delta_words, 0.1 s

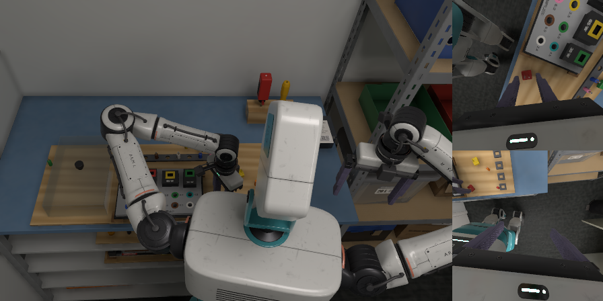R 403 818 533, 0 100 0, 99 0 -16, 128. L 57 1097 683, -1 100 0, -56 0 83, 46. Base. Camera 2030, 5 78 62, 100 -7 0

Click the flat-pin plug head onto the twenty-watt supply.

R right 0 L right 4 down 6 near 1 tipright 1 B500500500
